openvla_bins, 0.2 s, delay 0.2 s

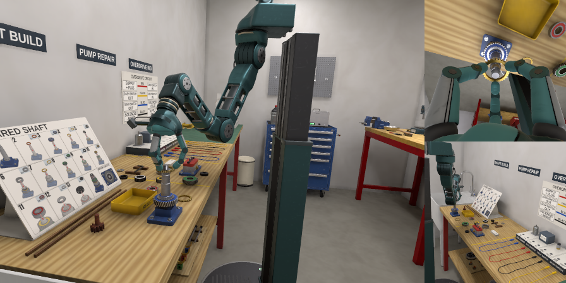R -140 67 748, -4 98 19, 39 -16 91, 40, tips 0 -24 151, 25 15 152, -27 15 152. Base. Camera 381, 4 -98 -19

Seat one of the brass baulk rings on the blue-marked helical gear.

127 147 132 128 128 128 43 128 128 128 128 128 128 128 128 128 128 128 128
